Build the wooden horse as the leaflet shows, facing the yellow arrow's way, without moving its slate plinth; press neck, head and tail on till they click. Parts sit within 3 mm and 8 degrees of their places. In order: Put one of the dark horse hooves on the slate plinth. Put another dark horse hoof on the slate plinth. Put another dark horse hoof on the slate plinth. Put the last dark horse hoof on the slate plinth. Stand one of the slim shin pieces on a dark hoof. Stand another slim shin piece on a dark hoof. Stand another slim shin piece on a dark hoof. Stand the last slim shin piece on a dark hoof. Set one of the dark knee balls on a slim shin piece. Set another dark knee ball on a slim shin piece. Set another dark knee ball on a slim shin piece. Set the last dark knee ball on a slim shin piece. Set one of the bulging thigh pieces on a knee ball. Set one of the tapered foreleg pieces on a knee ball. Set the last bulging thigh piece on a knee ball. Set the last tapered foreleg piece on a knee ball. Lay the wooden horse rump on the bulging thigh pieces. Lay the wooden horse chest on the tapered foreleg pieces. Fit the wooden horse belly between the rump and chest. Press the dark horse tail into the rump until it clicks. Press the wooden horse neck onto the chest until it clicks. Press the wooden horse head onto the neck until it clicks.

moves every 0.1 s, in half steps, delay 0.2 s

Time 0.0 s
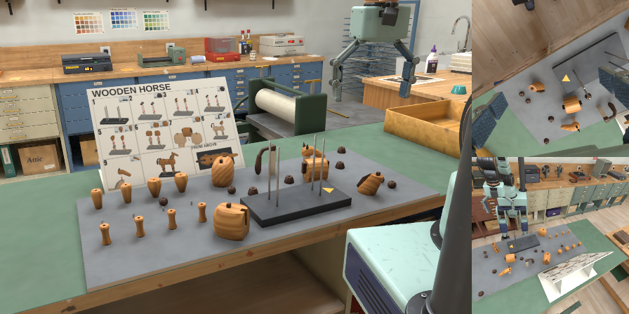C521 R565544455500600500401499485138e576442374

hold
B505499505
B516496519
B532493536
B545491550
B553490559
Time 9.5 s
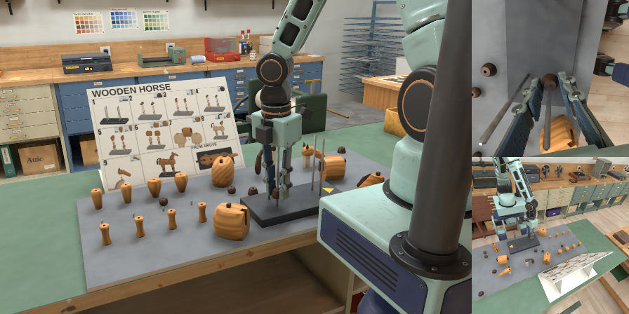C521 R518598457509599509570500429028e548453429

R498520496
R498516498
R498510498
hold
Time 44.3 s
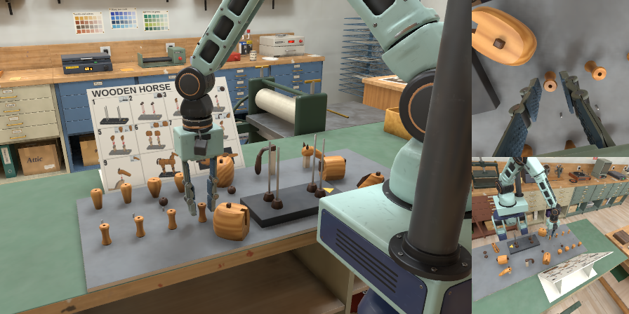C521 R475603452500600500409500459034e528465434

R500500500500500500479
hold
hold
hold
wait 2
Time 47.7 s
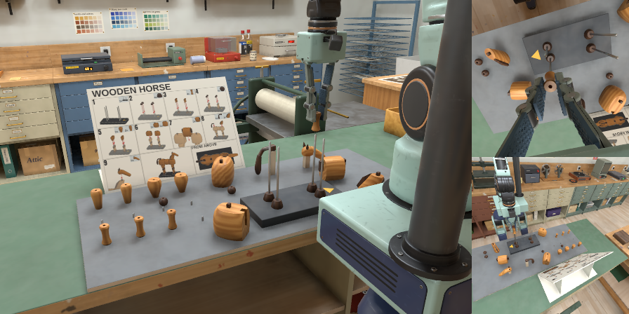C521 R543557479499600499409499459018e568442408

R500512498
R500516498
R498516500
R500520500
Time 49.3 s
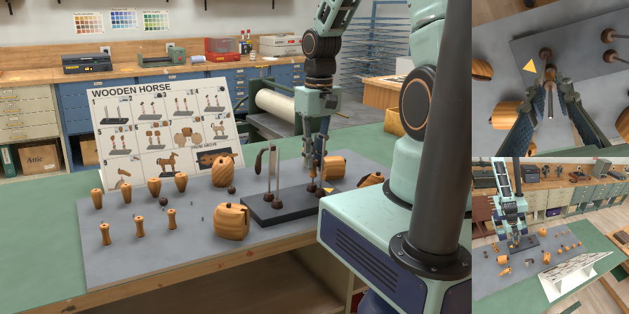C521 R543589479500600499409499459018e565450430

R500508500
hold
hold
hold
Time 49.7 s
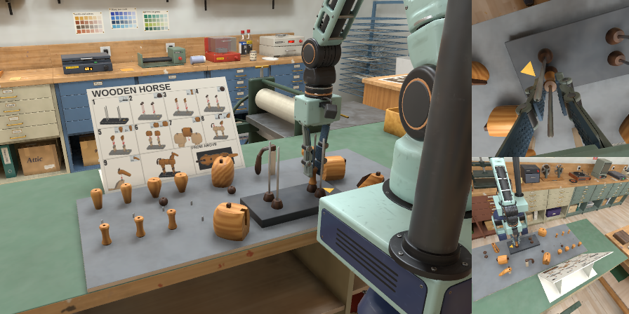C521 R543593479500600500409500459018e565451433

R498500500500500500514
hold
hold
hold
hold
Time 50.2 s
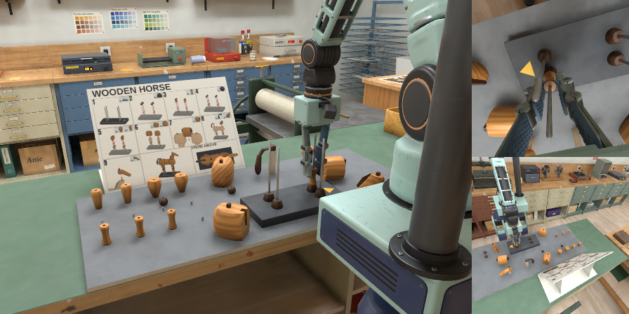C521 R543593479500600500409500459026e565451433

hold
R500486500
R502460500
R502432500
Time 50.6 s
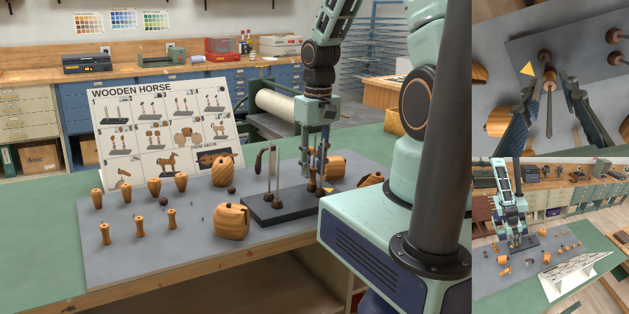C521 R543593479500600500409500459033e565451433

R500408500
R498398500
R494396498
R477406492
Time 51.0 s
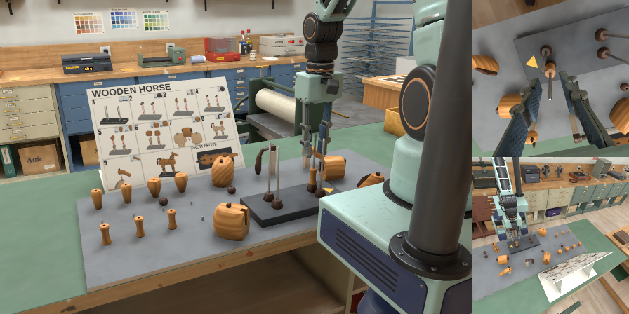C521 R543576479500600501409500459033e567446422

R450422480
R426448469498500498500
R409478464
R403504463
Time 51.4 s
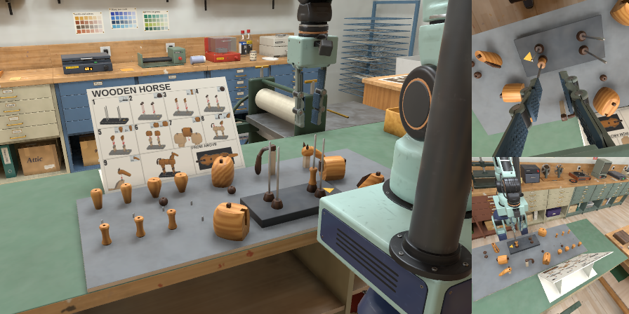C521 R535557476500600501409500459033e568442408

R401518461
R405526461
R407532461
R407536463
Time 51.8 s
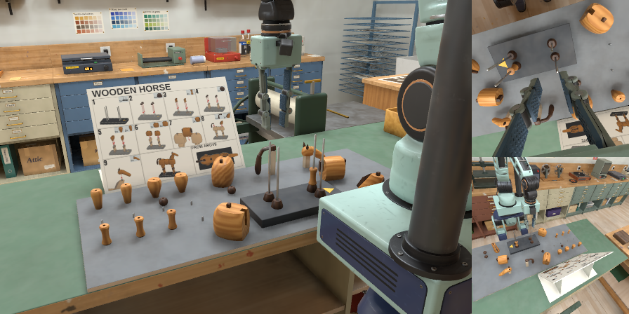C521 R515558467501600500409501459033e563443409

R407538465
R407540463
R407542463
R409540464
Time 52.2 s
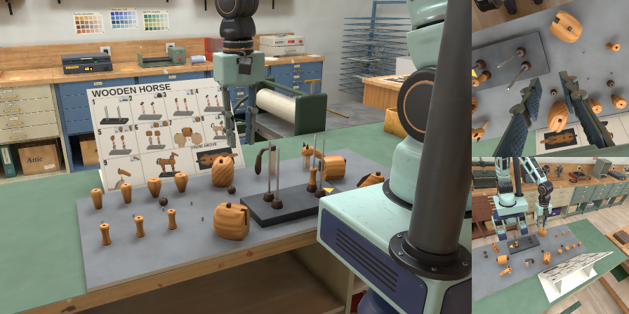C521 R495566459501600500409501459033e555446417

R411540464
R411544462
R413548466
R424554469
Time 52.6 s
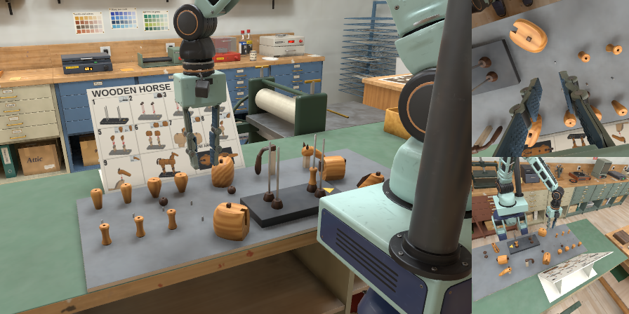C521 R475575451501600500409501459033e542452424

R442558476
R461556485e461536519
R479546493e475528518
R494528498e489514509
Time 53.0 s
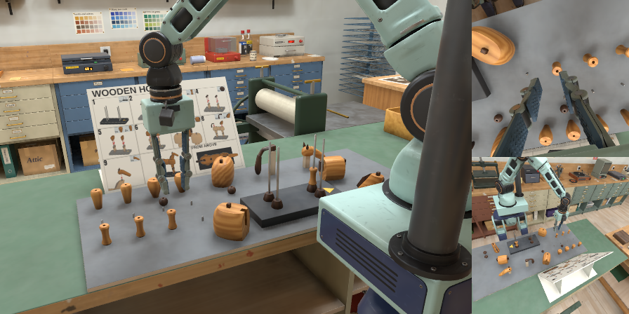C521 R459589444501600500409501459033e525464429

R498512498e496504502
Re502500500
hold
hold
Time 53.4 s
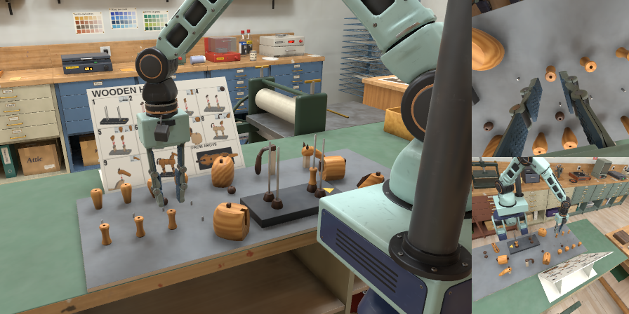C521 R458593444501600500409501459033e524466430

R500520500
R500538500498500500500
R500544500
R500534502
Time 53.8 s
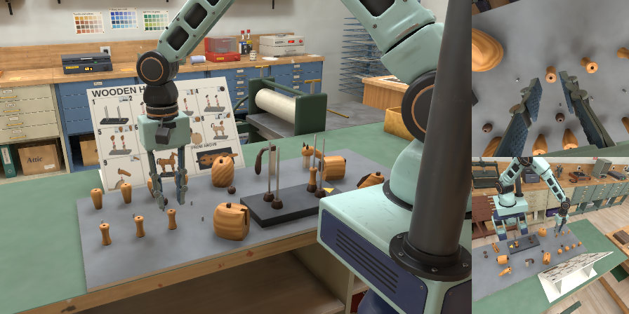C521 R459595444501600499409500459033e523466430

R500524500
R500516500
hold
R500502500
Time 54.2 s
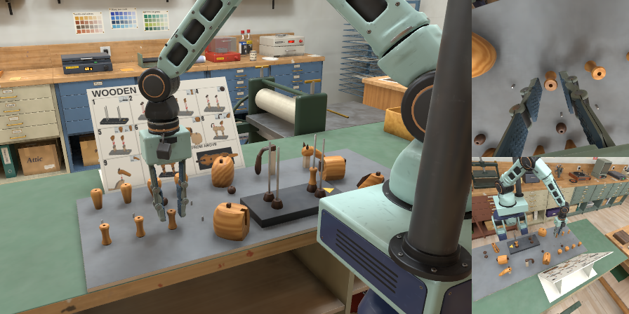C521 R459602444501600499409500459033e520470432

hold
hold
R500500500500500502480
hold
hold
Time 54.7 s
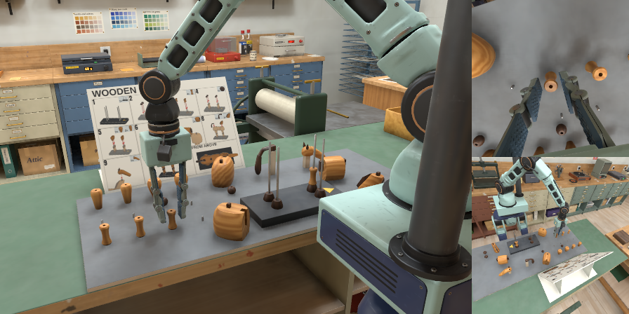C521 R458603444500600499409500459033e519471432

hold
hold
hold
R500486500
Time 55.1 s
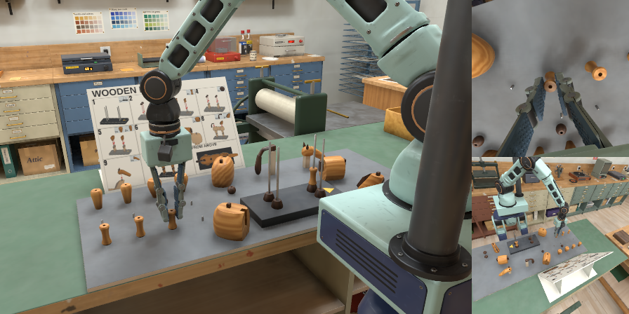C521 R459603444500600499409499459019e520471432

R500462500500500498490
R512440505
R531428514
R554428520
